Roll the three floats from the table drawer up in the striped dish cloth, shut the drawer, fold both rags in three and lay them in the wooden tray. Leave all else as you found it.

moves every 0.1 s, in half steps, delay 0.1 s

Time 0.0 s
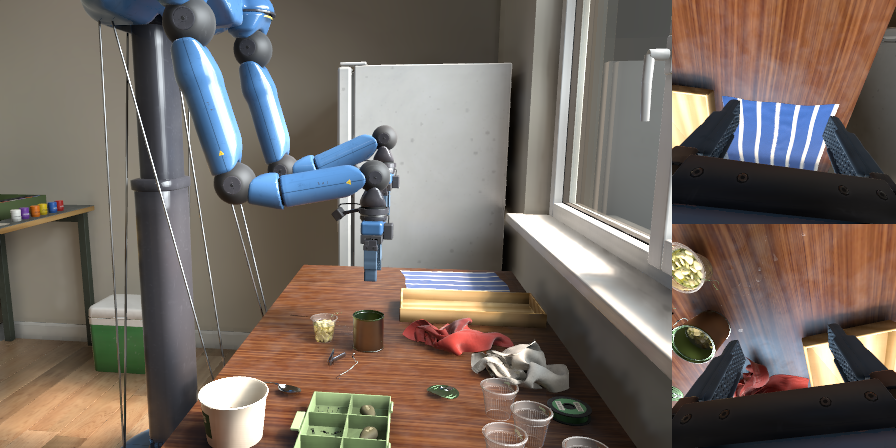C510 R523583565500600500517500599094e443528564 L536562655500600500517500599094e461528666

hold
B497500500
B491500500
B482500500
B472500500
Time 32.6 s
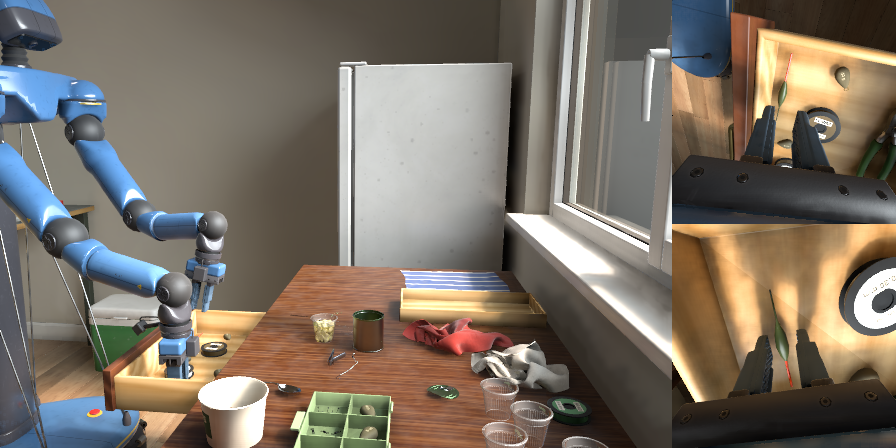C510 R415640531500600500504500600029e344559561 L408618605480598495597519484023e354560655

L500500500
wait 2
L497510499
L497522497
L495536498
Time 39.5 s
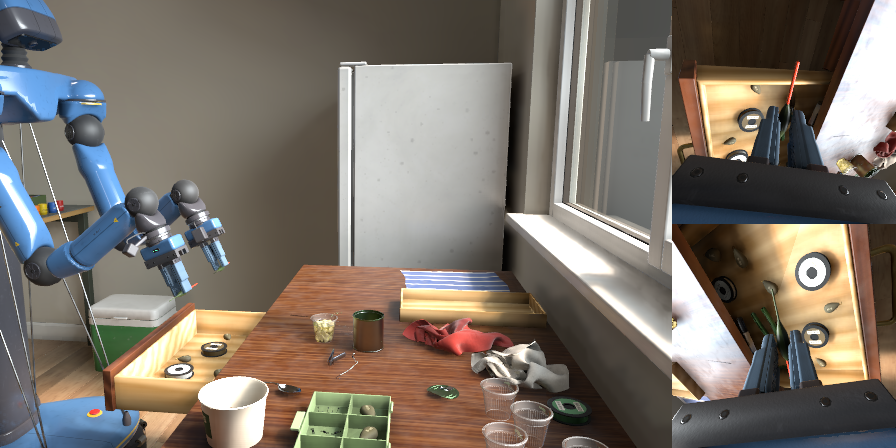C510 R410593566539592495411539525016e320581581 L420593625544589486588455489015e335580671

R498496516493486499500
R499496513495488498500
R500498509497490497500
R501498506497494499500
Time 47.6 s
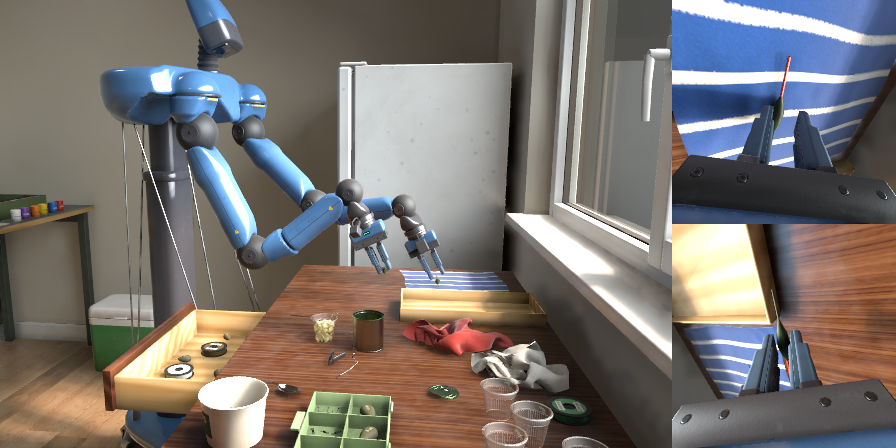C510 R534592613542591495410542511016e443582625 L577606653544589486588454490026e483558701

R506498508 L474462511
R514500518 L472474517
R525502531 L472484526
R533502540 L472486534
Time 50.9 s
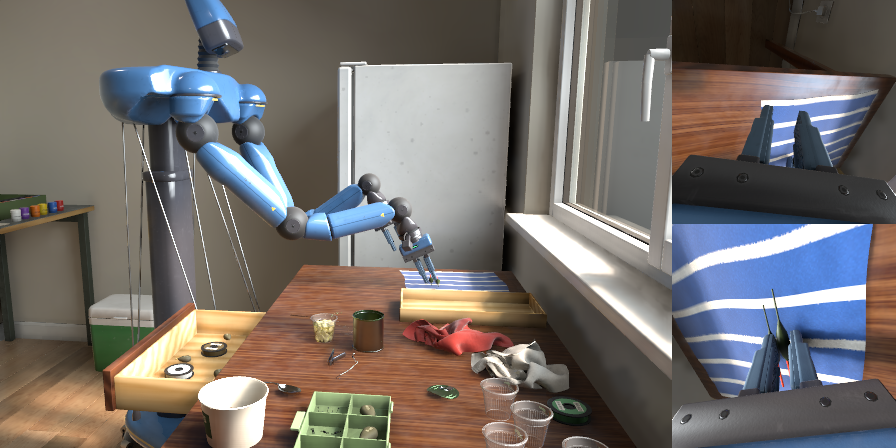C510 R572610649542591495410542510018e469564640 L554594696544589486588454490026e461581725

hold
R500500500
hold
hold
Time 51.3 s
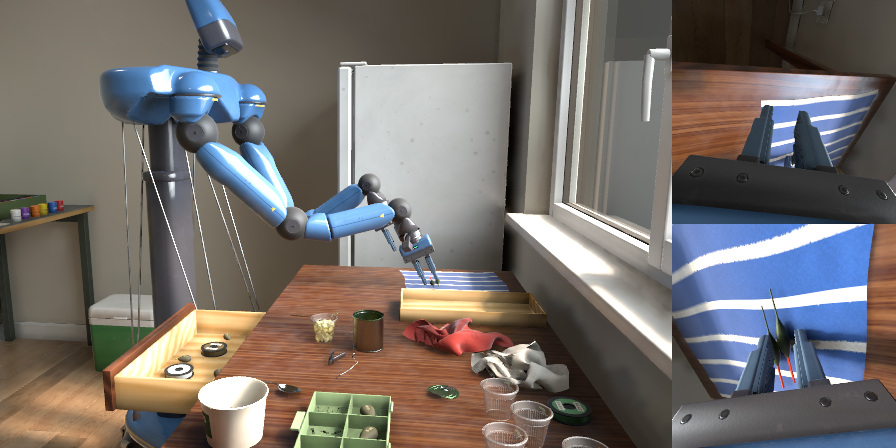C510 R572610649542591495410542510025e469564640 L554595696544589486588454490026e461581725

hold
hold
hold
R500498500
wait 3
R492480501
R486458502
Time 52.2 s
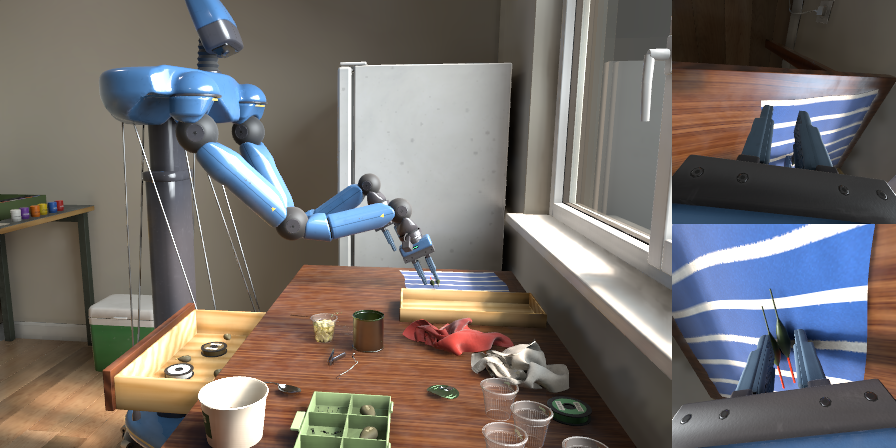C510 R572609649542591495410542510025e469564640 L554595696544589486588454490026e461581725

R479444503
R477440503
R479444503
R484454503
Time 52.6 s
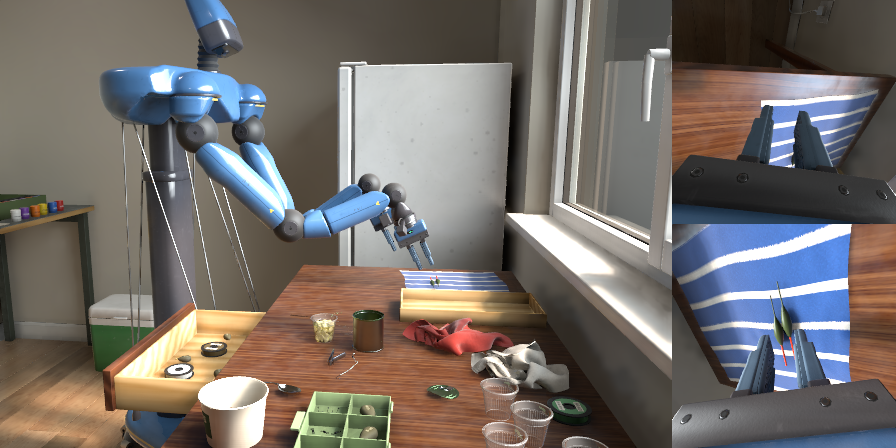C510 R568597649543590495410543510025e467566640 L554594696544589486588454490026e461581725

R492474501
hold
R500500500
hold
hold
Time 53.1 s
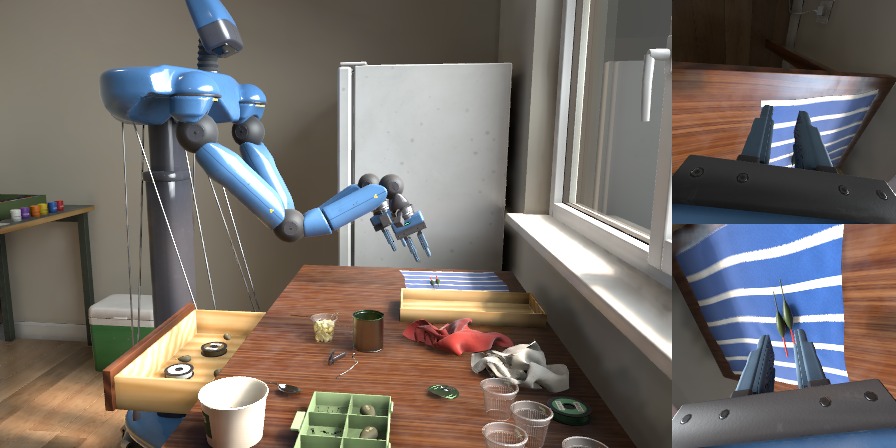C510 R566592650542591495410542510025e467566640 L554595696544589486588454490026e461581725

R500500500502502499500
R499500498503504501500
R498500495503506501500
R497500493504510500500
R493502490506516499500
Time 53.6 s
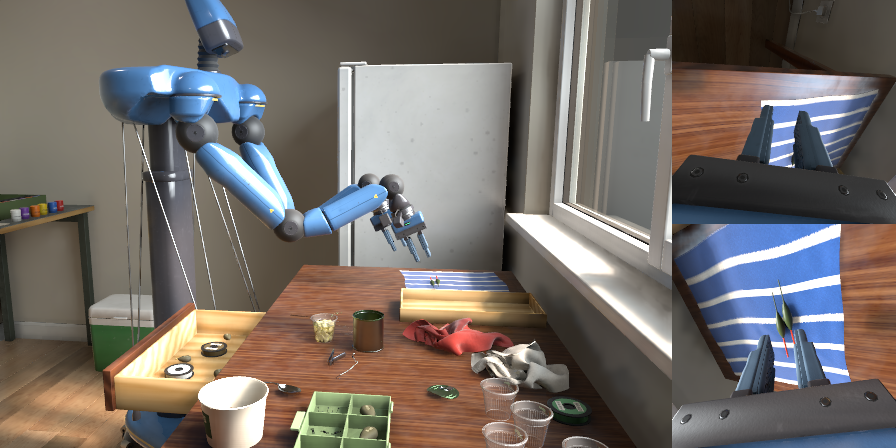C510 R566592649542591495410542515025e467566640 L554595696544589486588454490026e461581725

R493502488509518500500
R494502487511522500500
R494504485511526500500
R490506483513528501500
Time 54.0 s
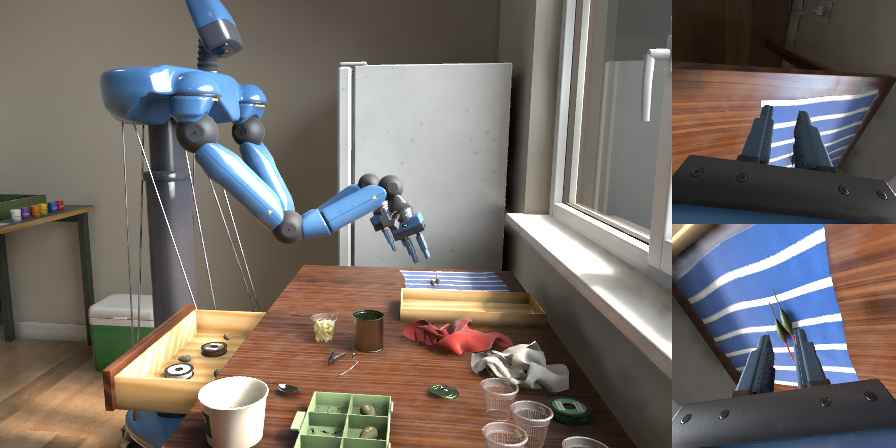C510 R565593646541591495414541532025e466567638 L554594696544589486588454490026e461581725

R488504479516532502500
R488504477516536502500
R488504477516538502500
R486506478518540501500
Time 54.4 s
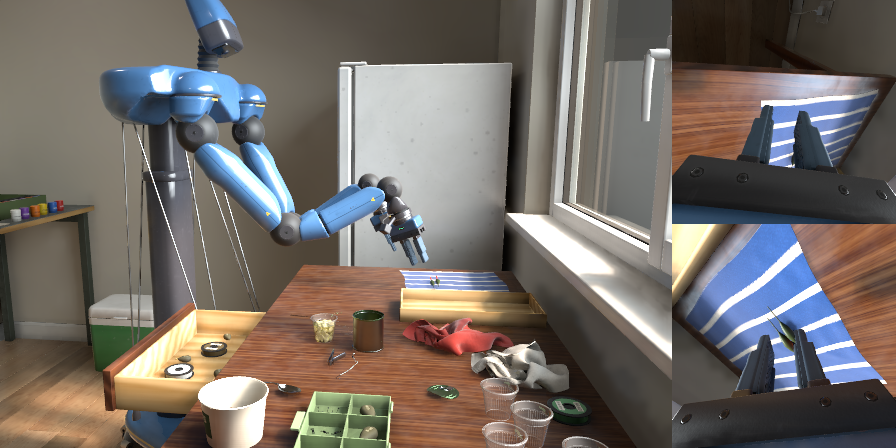C510 R562594642539592496425535557025e464568636 L554595696544589486588454490026e461581725

R484506474520544500500
R483506472520548500500
R482506473521550502500
R481506471522552501500
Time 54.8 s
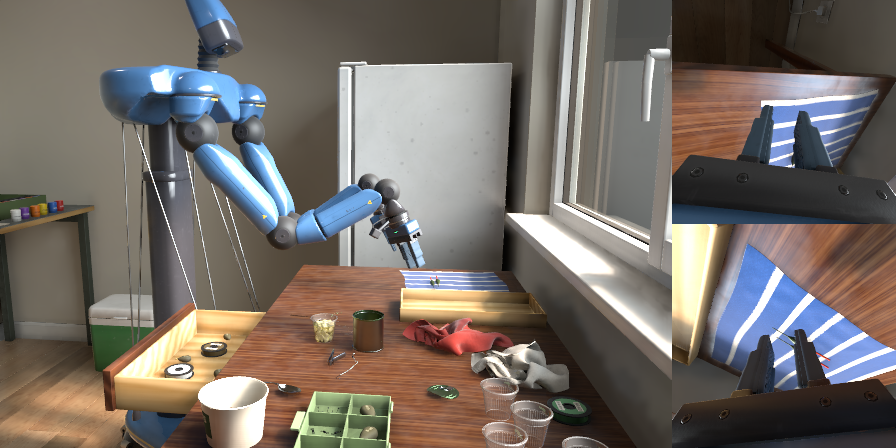C510 R559595637538593496446525581025e462570634 L554595696544589486588454490026e461581725

R478508470522554501500
R477508468522556501500
R477506468525558502500
R476506471525560502500
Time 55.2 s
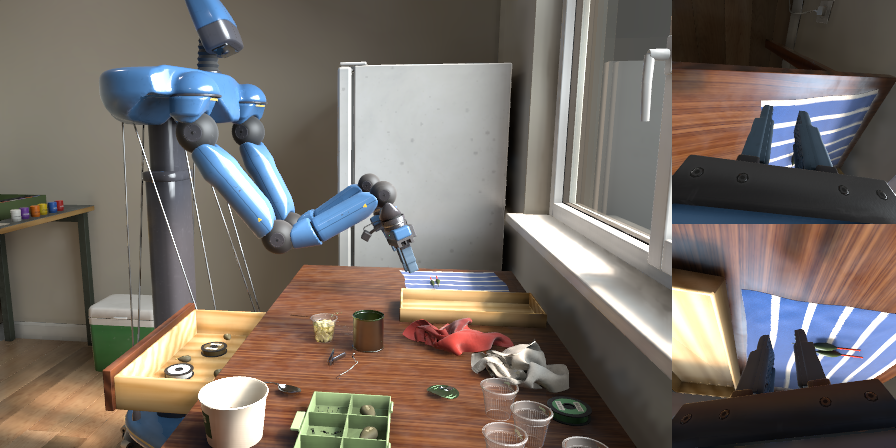C510 R554597629535594497490507599025e459573630 L554595696544589486588454490026e461581725

R475506469525562502500
R474506470525564502500
R471508469523564503500
R472506471523566503500
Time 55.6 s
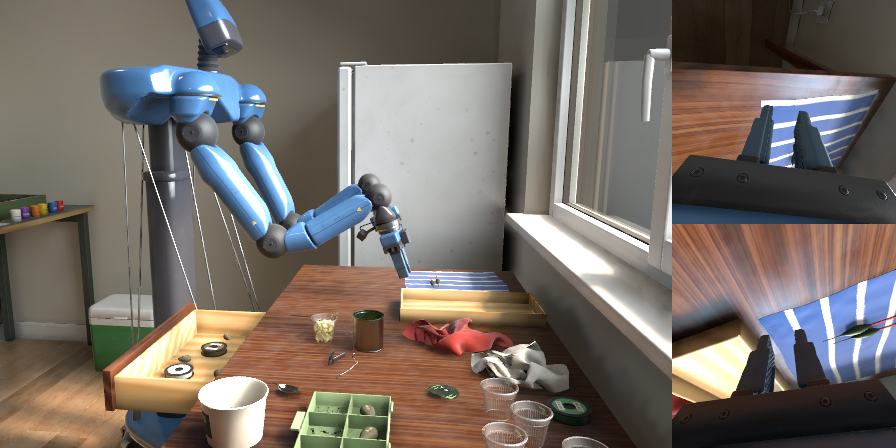C510 R548599622533594499538488592025e455576627 L554595696544589486588454490026e461581725

R472506471525566502500
R470506472525566502500
R470504472524566505500
R468504473524566505500
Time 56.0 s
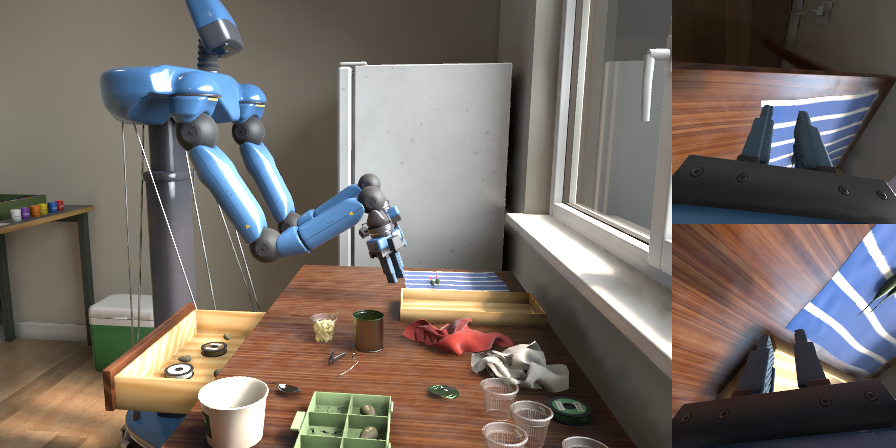C510 R542600617531595500573476564025e452578625 L554595696544589486588454490026e461581725

R469504474523566503500
R470504476521566504500
R468504477522566506500
R468504477522566506500
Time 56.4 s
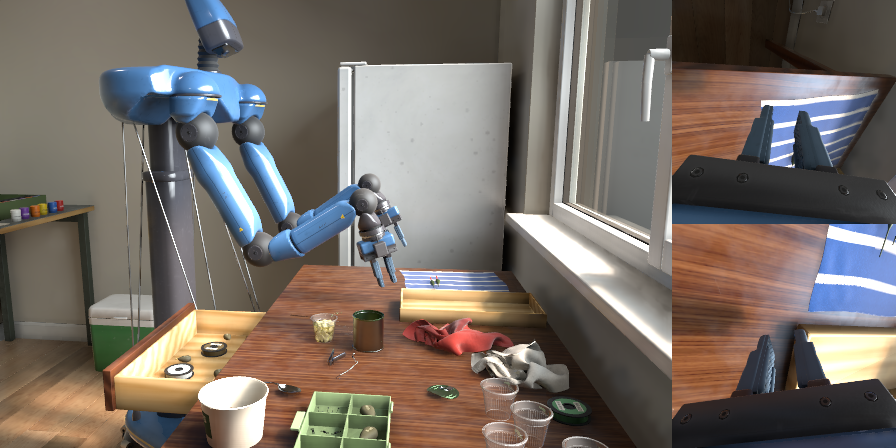C510 R535601611529596502595471515025e447580622 L554595696544589486588454490026e461581725

R469504479521564504500
R470502481519562505500
R470502482519560505500
R470502482519558505500
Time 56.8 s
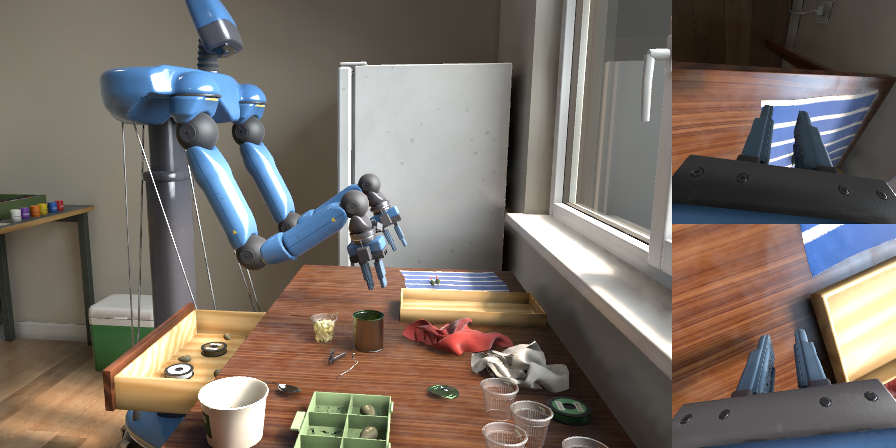C510 R528602606527596504588477458025e442582621 L554594696544589486588454490026e461581725

R471502484518556505500
R472502486516554506500
R474502485515550504500
R475500487515548504500
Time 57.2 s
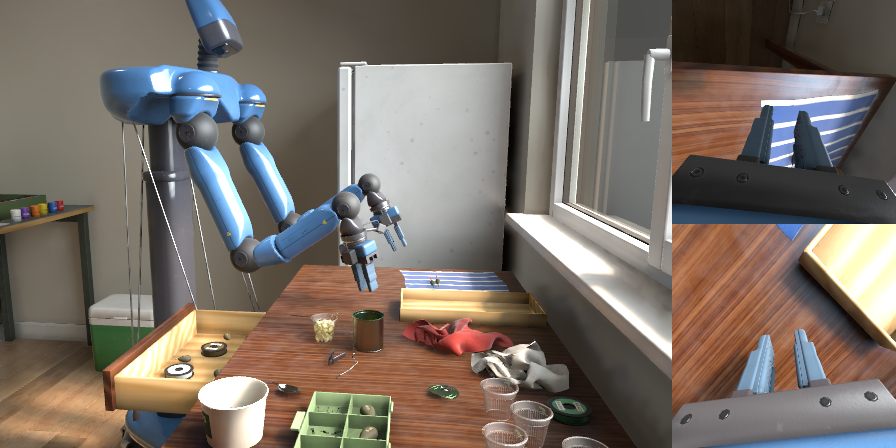C510 R522602602526596506566487426025e439583620 L554595696544589486588454490026e461581725

R475500489515546504500
R478500490513544505500
R479500492511540506500
R479500492511536504500
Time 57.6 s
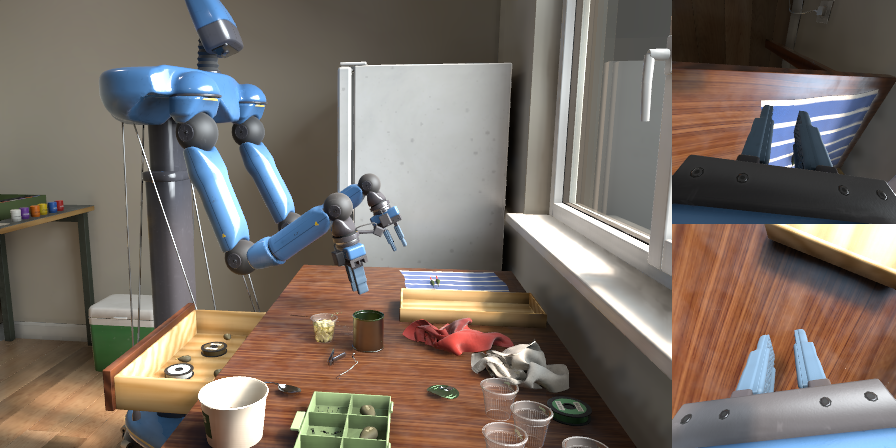C510 R517603600525597507536498407025e436584619 L554594696544589486588454490026e461581725

R482500493510534502500
R484500494510530502500
R487500495508526503500
R488500497506524504500
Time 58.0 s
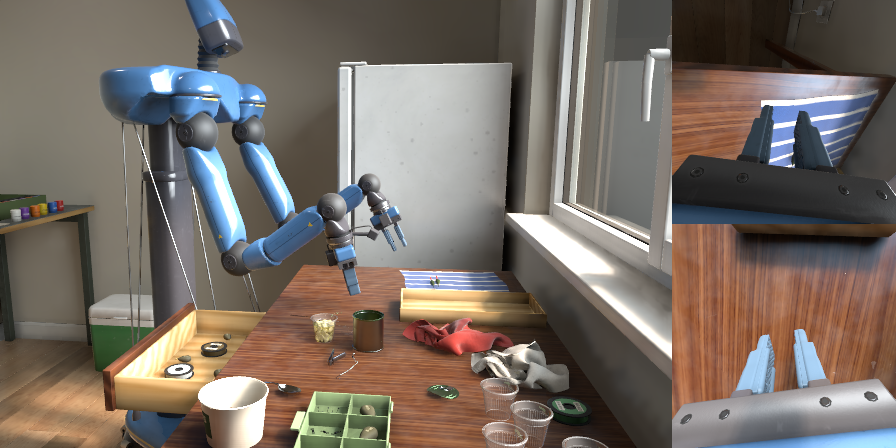C510 R512603598525596509510506401025e433585619 L554594696544589486588454490026e461581725

R489500496506520504500
R492500497505516502500
R493500499503512501500
R495500498503508501500
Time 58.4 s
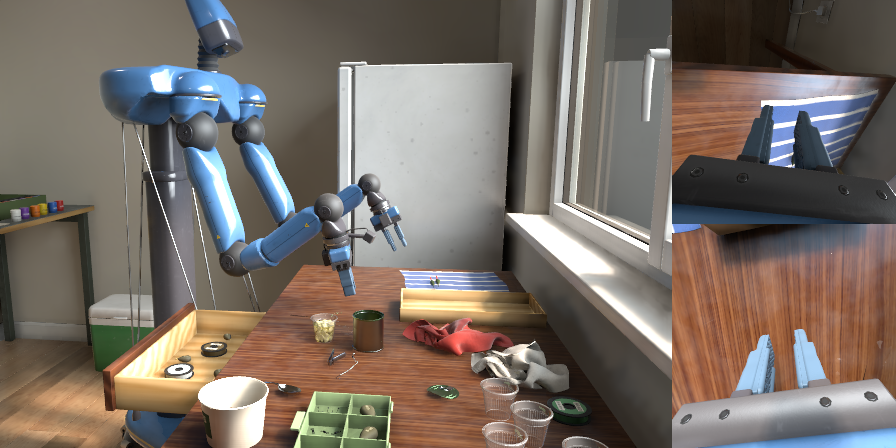C510 R510603597524597509494511401025e432586619 L554595696544589486588454490026e461581725

hold
hold
hold
B497500500
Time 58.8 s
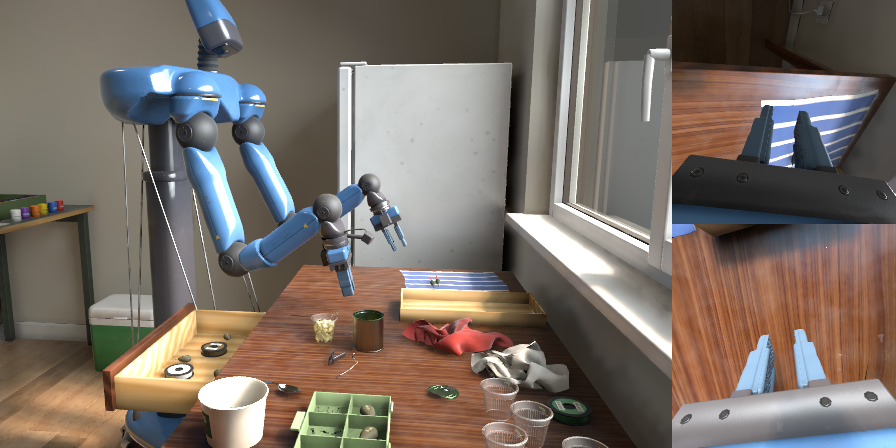C510 R510603597524597510490512401025e432586619 L554595696544589486588454490026e461581725

R498498501 B489500500
B476500500
B463500500
R492494501 B452500500
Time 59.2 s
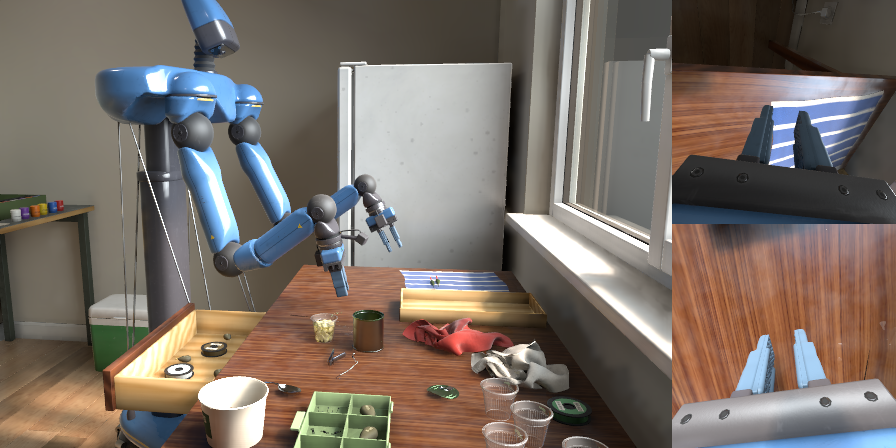C510 R504604598523597510490512401025e427586620 L548595697544589486589455489026e456581726

B444500500
B440500500
B439500500
B440500500
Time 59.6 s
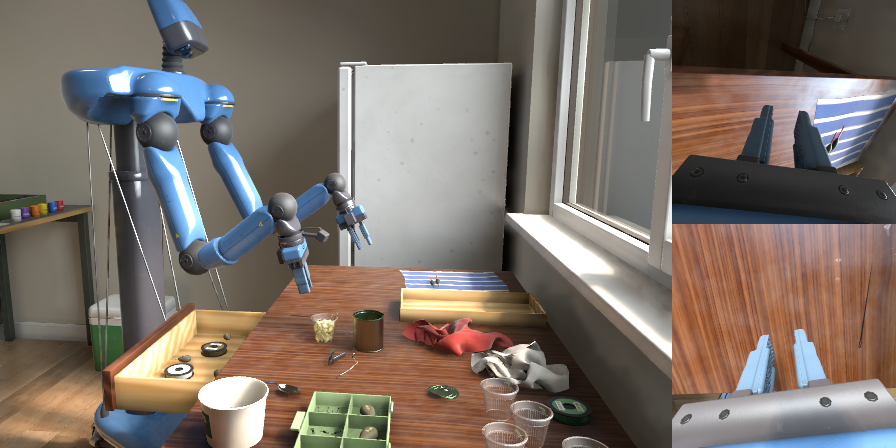C510 R474603603524597510490512401025e396586625 L518594702544589486588454490026e426581731

B444500500
B450500500
B458500500
B468500500
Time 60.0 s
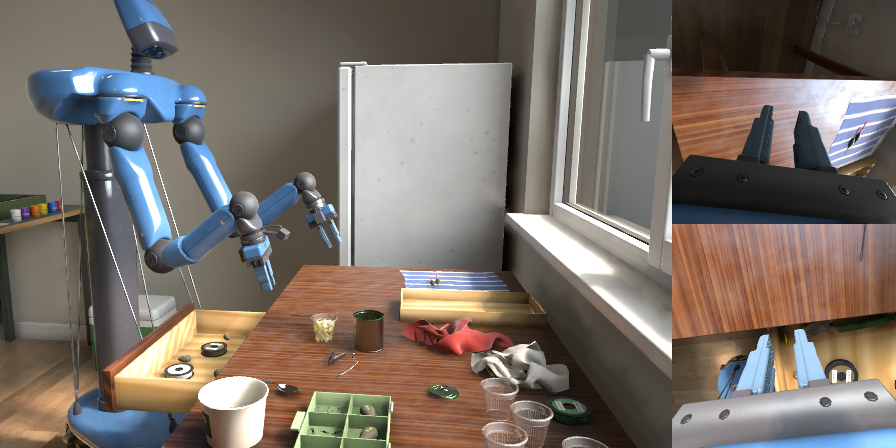C510 R453602607524597510490512401025e378586628 L497594705544588486588454490026e407581734

B480500500
B492500500
hold
hold
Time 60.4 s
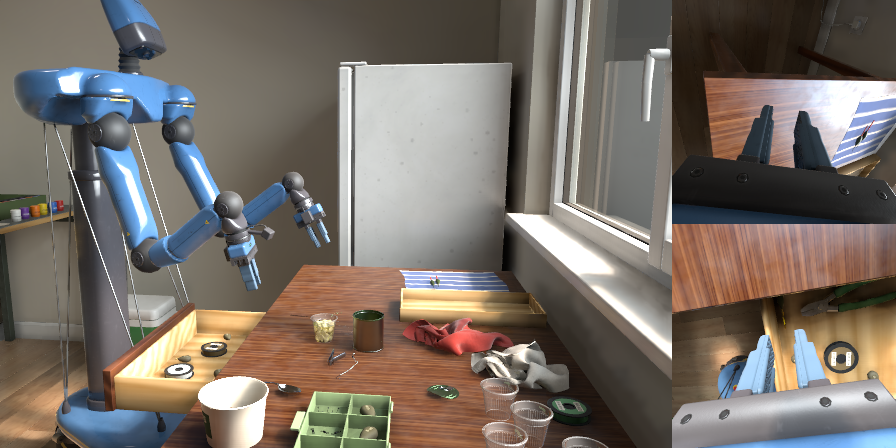C510 R446603608524597510490512401025e368586629 L490594707544588486588454490026e397581735

hold
hold
hold
R500504500 B500500500
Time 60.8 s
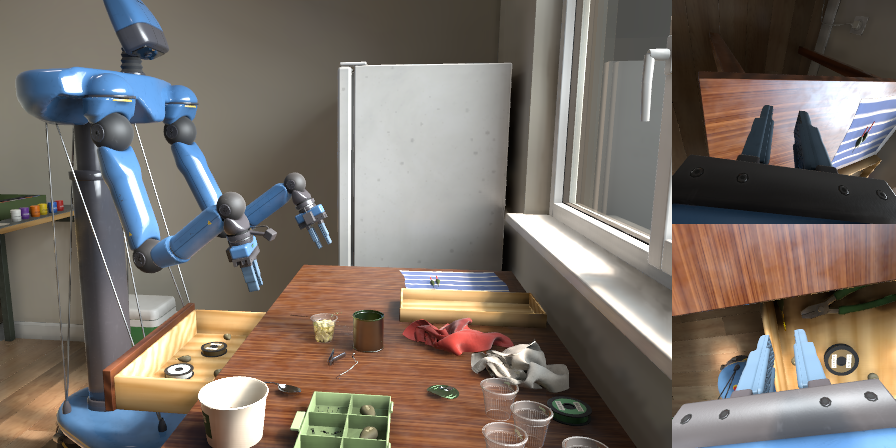C510 R447603608524597510490512401025e369586629 L491594706544589486588454490026e398581735

R504514500
R507522501499500498500
R506528504
R506534504501502497500
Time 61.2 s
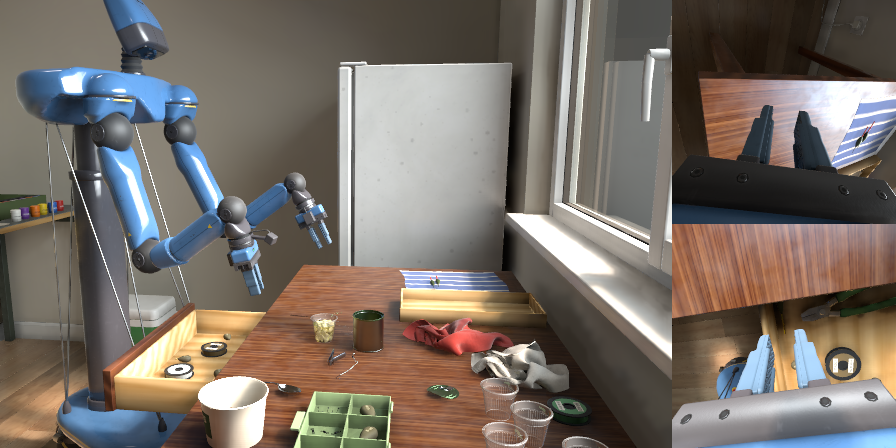C510 R448607608525596509490512401025e368586630 L491595706544589486588454490026e398581735

R508540503500502496500
R511544504
R512546503499502498500
R512548503
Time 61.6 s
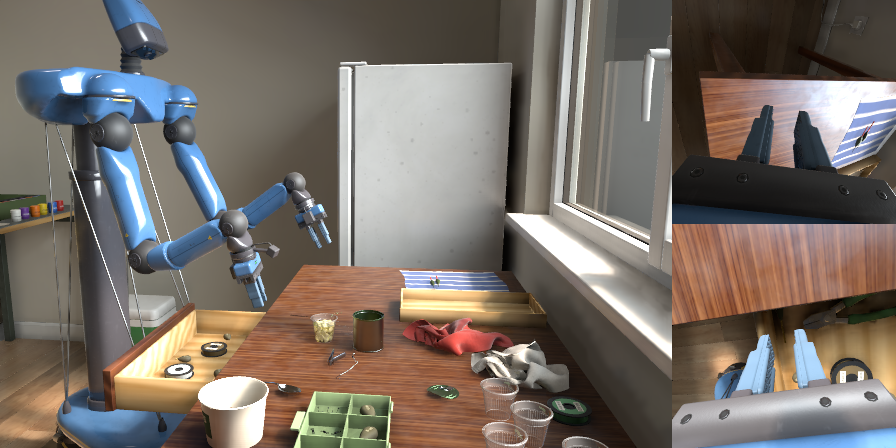C510 R450616609527596509490512401025e365587631 L491594706544589486588454490026e398581735

R511548506
R511546506
R512546503
R512546503
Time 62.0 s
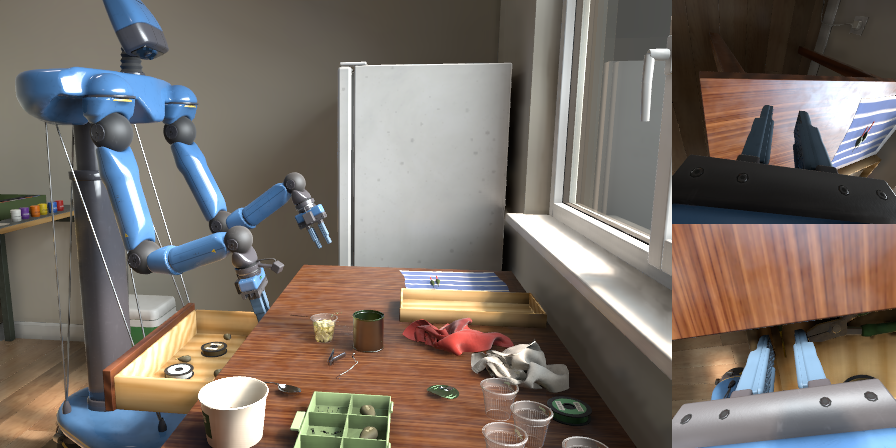C510 R453627610527596509489512401025e364587632 L491594706544589486588454490026e398581735

R512542503
R511536504
R508528503
R505520502
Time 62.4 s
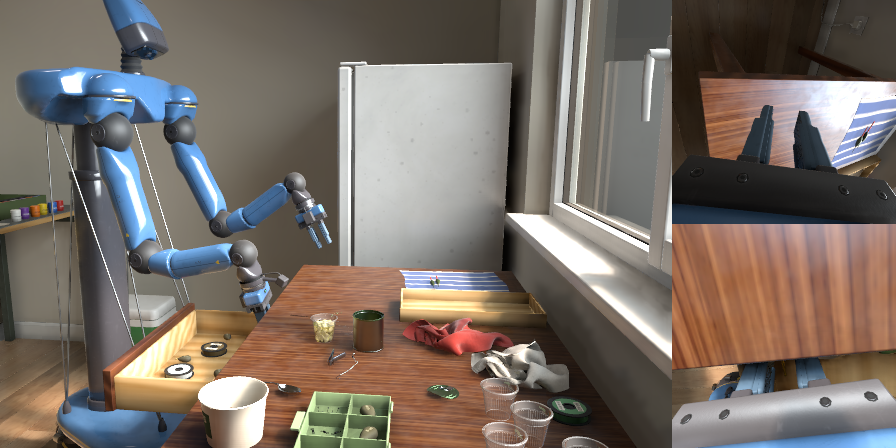C510 R455636610527596509489512401025e365587632 L491595706544589486588454490026e398581735

R505514502
R503506501
hold
hold
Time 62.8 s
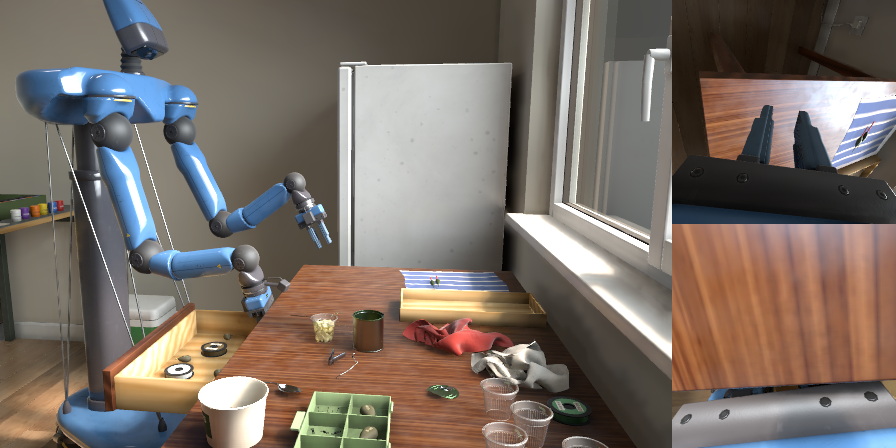C510 R456638611527596509489512401025e365587633 L491595706544589486588454490026e398581735

hold
R500500500500500500497
hold
hold
hold
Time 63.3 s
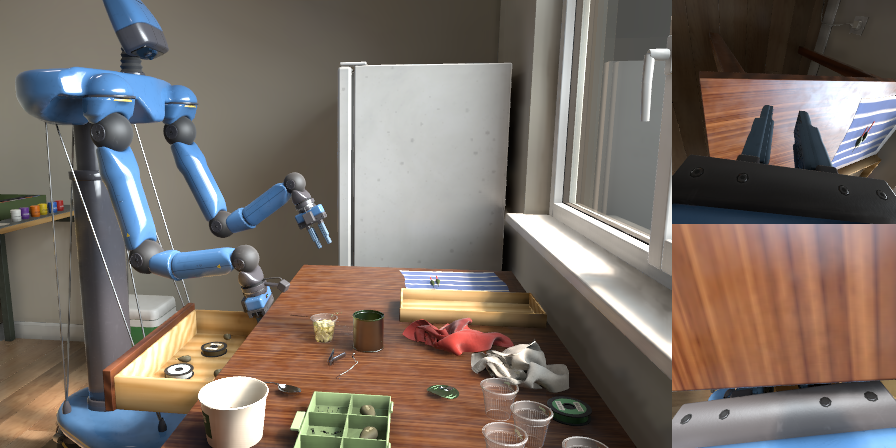C510 R456639611527596509489512401022e365587633 L491595706544589486588454490026e398581735

R500498500500500500497
hold
R500500500500500500497
hold
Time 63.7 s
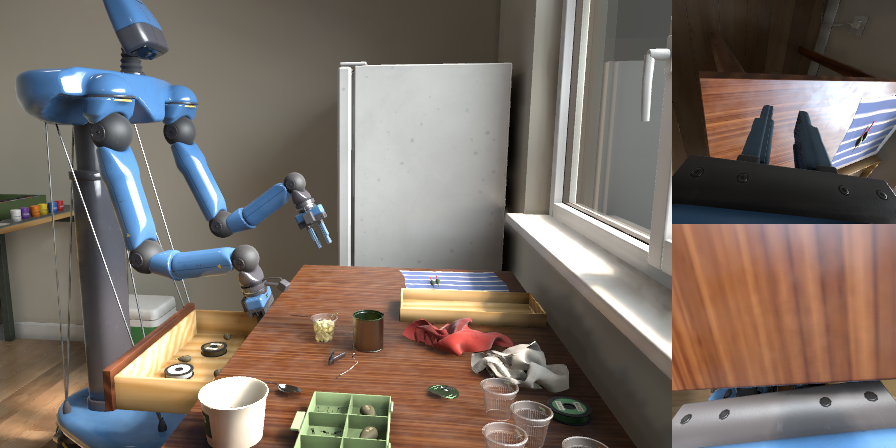C510 R456638611527596509489512401016e365587632 L491594706544589486588454490026e398581735

R500500500500500500497
hold
R500498500500500500497
hold
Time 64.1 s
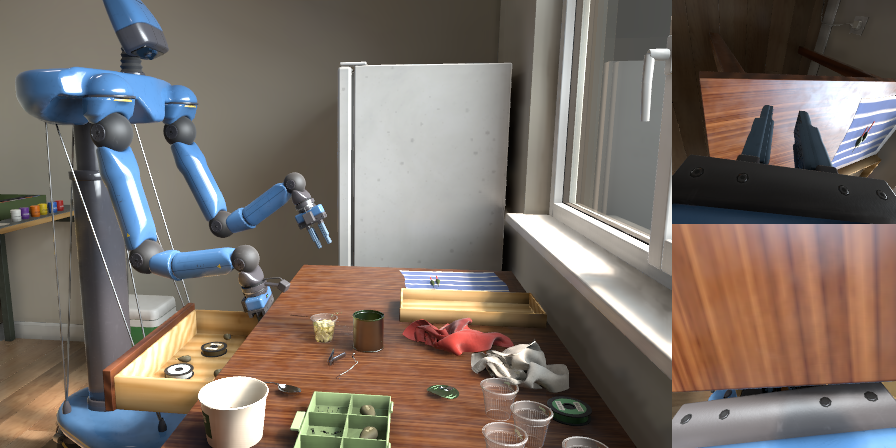C510 R456638611527596509489512401011e365587632 L491594706544589486588454490026e398581735

R499500498500500500497
hold
R498504501500500500497
hold
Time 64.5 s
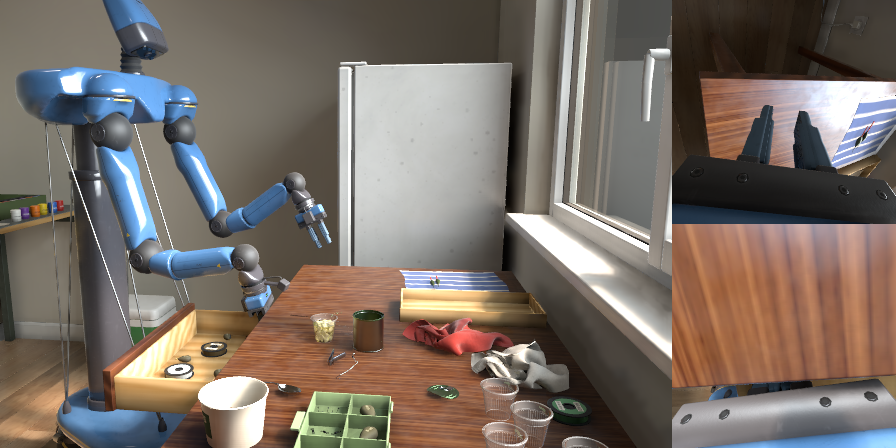C510 R456638611527596509489512401000e365587632 L491594706544589486588454490026e398581735

hold
hold
hold
R494504501
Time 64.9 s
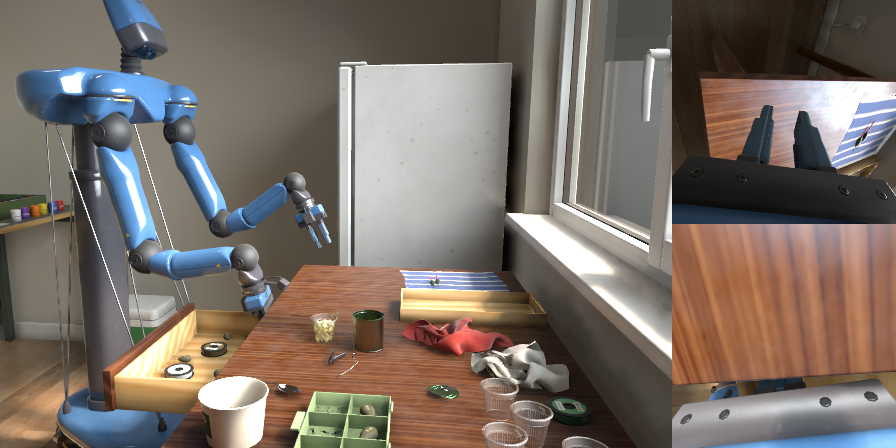C510 R456638611528596509489512401000e365587633 L491594706544589486588454490026e398581735

R487504501
R479502503
R473498503
R473498503
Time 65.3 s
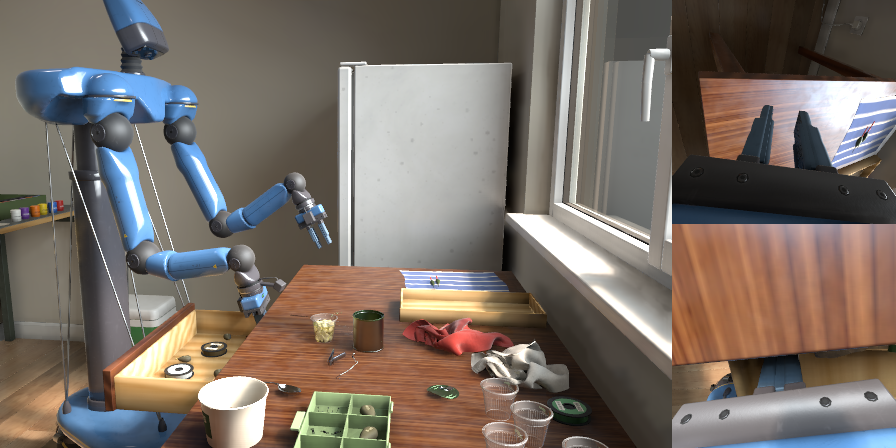C510 R452638611527596509489512401000e362588633 L491595706544589486588454490026e398581735

R473498503
R473498503
R473500503
R478500501
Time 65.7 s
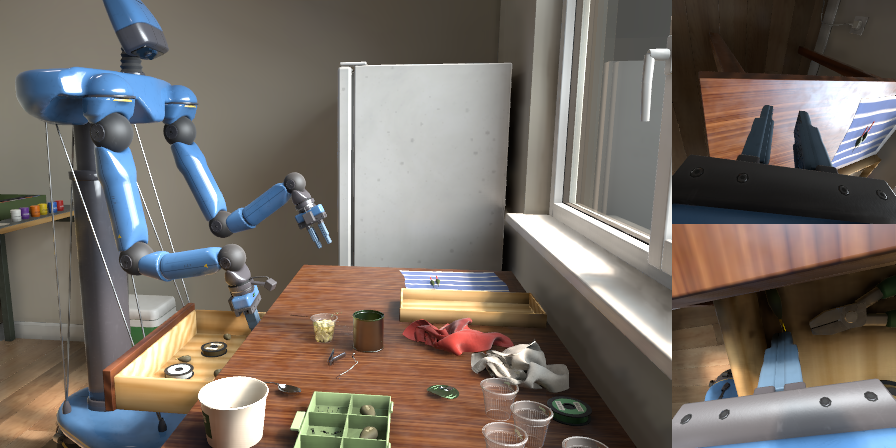C510 R446638612527596509489512401000e357589635 L491594706544589486588454490026e398581735

R483500501
hold
hold
hold
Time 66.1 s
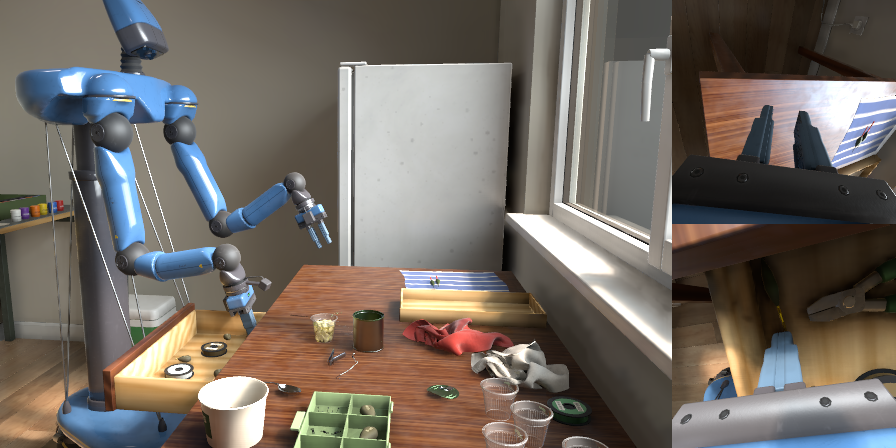C510 R444638612527596509489512401000e354589636 L491594706544589486588454490026e398581735

R493482499
R488464497500500500508
R489450496
R496440495499500503517
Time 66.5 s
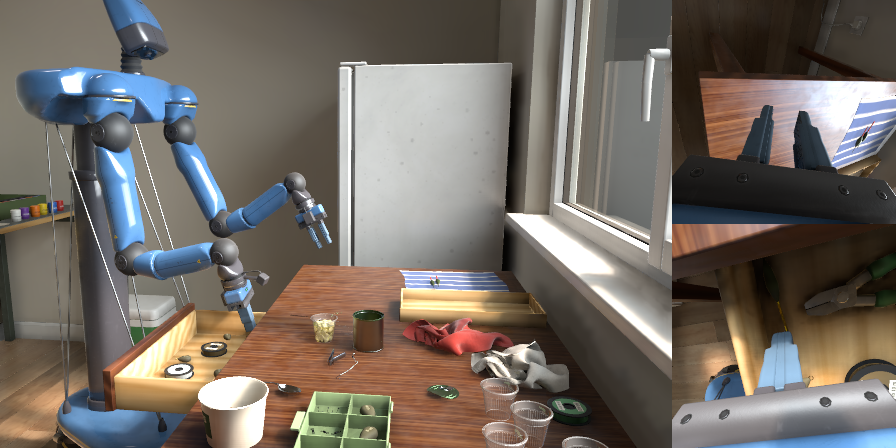C510 R442631611527596509489512401000e353590636 L491594706544589486588454490026e398581735

R501436493499500507500
R506438493499498512515
R510446493498498514500
R511458495497498512500
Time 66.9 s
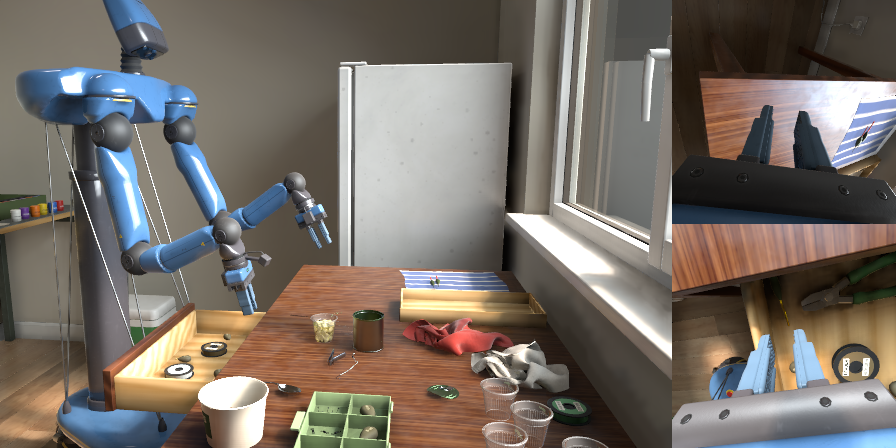C510 R442619610521597508489510401024e358589634 L491594706544589486588454490026e398581735

R506476499499500507500
hold
R500500500
hold
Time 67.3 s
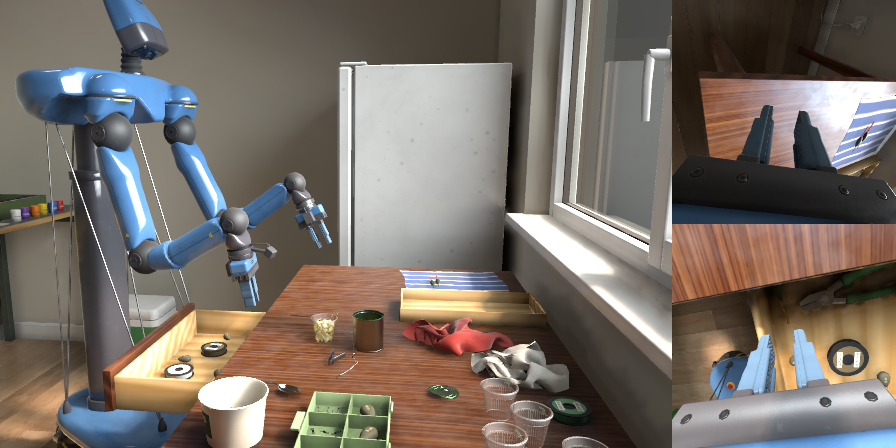C510 R444615610517598507489509401024e364587632 L491594706544589486588454490026e398581735

hold
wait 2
R498502501
hold
hold
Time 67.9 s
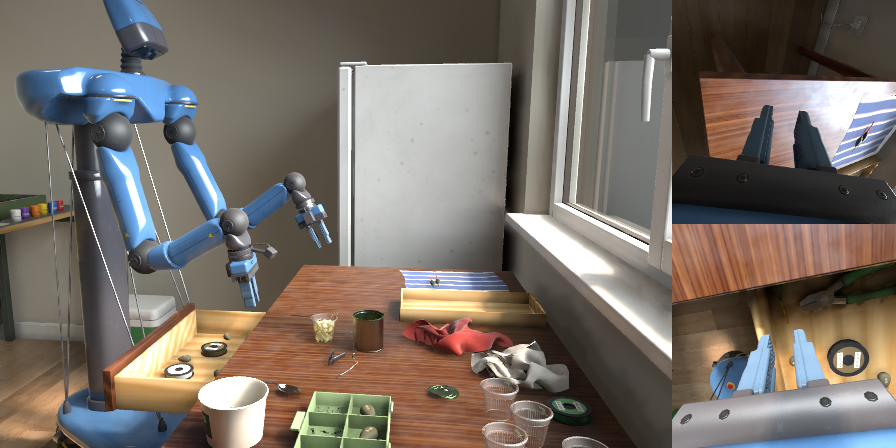C510 R443615610517598507489509401024e364587632 L491594706544589486588454490026e398581735

hold
R506502499500500496500
R513506499498500490500
R518510496496502482500
R525514498498502477500
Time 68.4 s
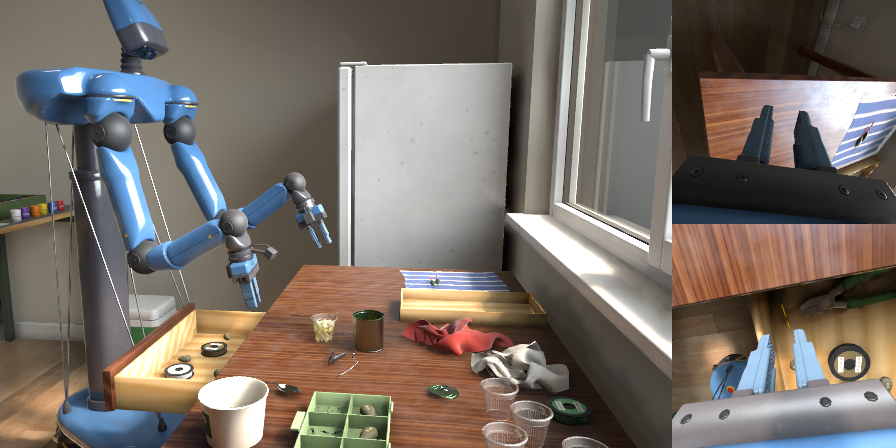C510 R445616610520598506489509401024e363587633 L491595706544589486588454490026e398581735

R528520499498502477500
R528526499497502479500
R526532499499502487500
R522536501
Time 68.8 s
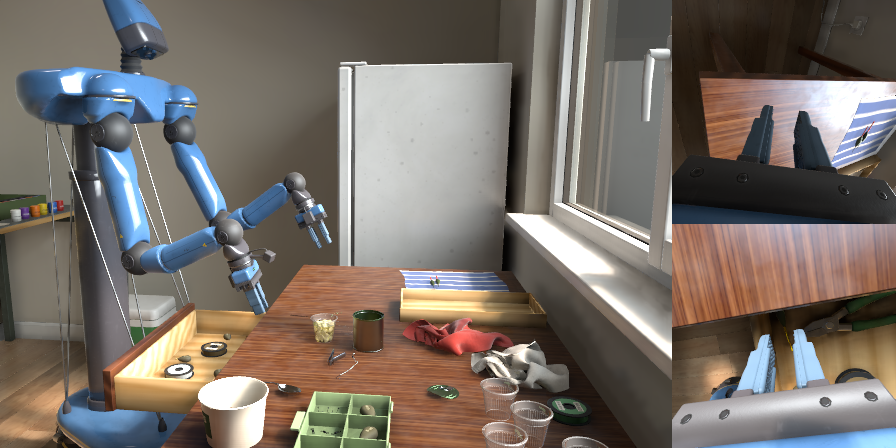C510 R451621609536593504489509401024e358589634 L491594706544589486588454490026e398581735

R518538501499500498500
R516542502
R514542502
R514538502
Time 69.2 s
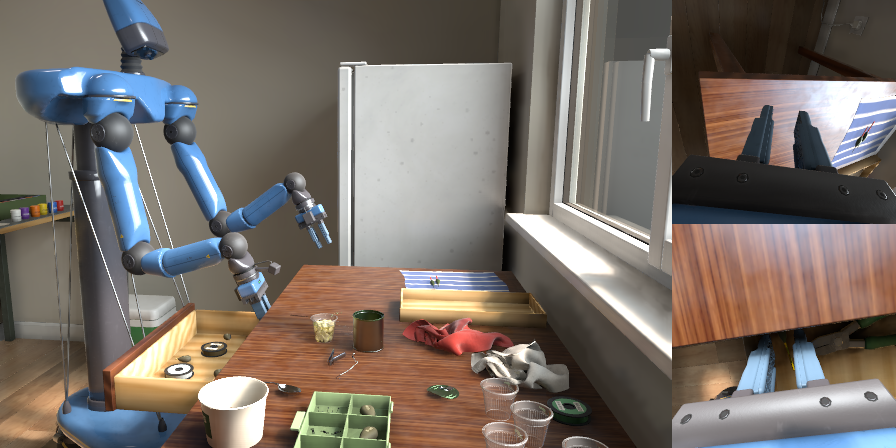C510 R456631609538592504489509401024e359588634 L491594706544589486588454490026e398581735

R514534502
R512528501
R509518500
R506512499
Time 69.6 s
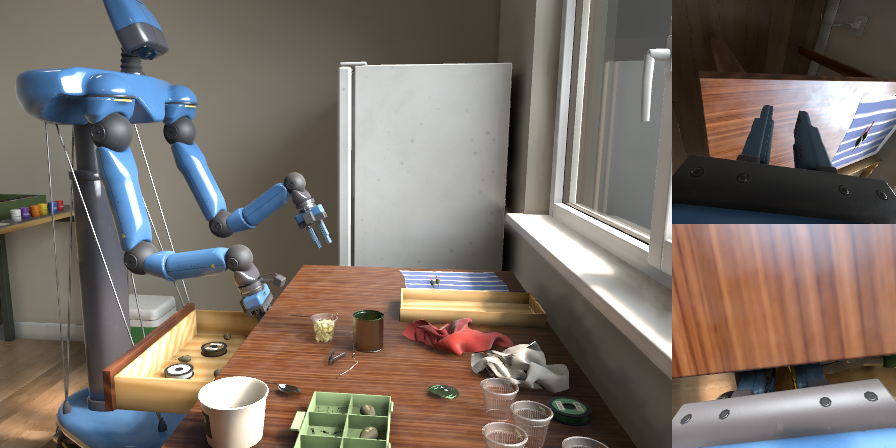C510 R458637610538592504489509401024e361588634 L491595706544589486588454490026e398581735

hold
R498502501
hold
hold
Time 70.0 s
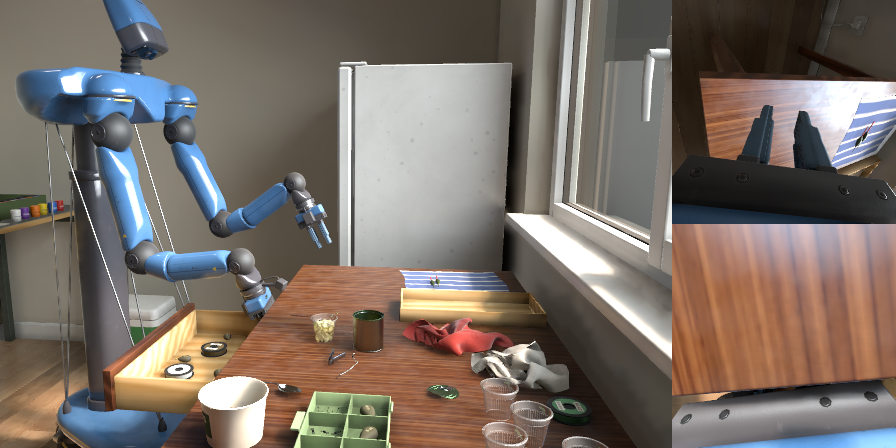C510 R459639610538592504489509401024e361588634 L491595706544589486588454490026e398581735

hold
hold
R500500500500500500497
R500500500500500500496
hold
R500498500
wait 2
R500500500500500500497
hold
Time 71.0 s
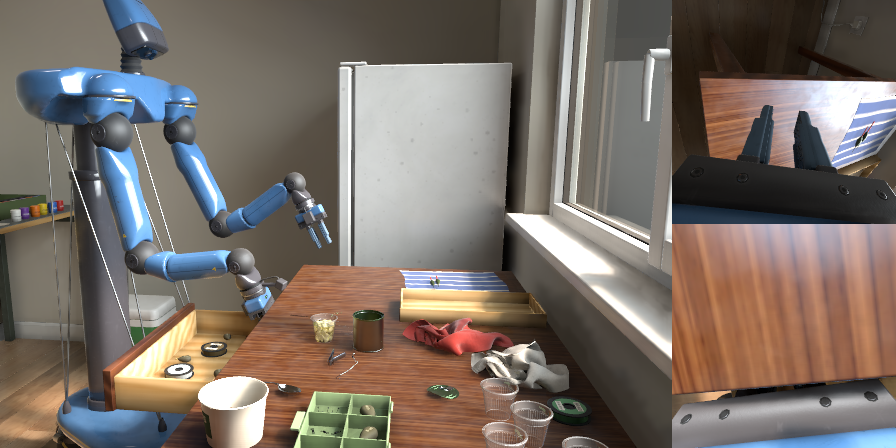C510 R459639610538592504489509401017e361588634 L491594706544589486588454490026e398581735

R500500500500500500497
hold
hold
hold
